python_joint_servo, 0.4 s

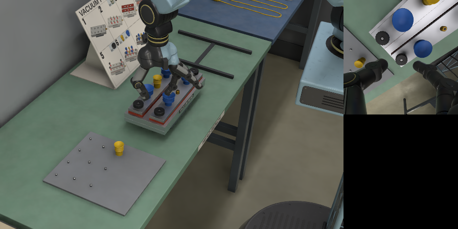R joints -58 46 -47 119 53 40 113, 581 196 155, -2 -2 -100, -73 -68 2, 49, tips 0 -38 176, 30 125 157, 0 35 178, -30 124 157. Torso joints 662. Base. Camera 105 1472 1144, 25 -75 -62, -93 -35 5
arm.servo_j([-1.015, 0.802, -0.816, 2.078, 0.920, 0.701, 1.966])
arm.gripper.move(0.049)
arm.move_thumb(0.000, -0.038, 0.176)
arm.move_index(0.030, 0.125, 0.157)
arm.move_middle(0.000, 0.035, 0.178)
arm.move_ring(-0.030, 0.124, 0.157)
torso.move(0.662)
base.move(0.000, 0.000, 0.000)

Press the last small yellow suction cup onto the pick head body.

arm.servo_j([-1.106, 0.906, -0.855, 1.891, 0.928, 0.832, 2.280])
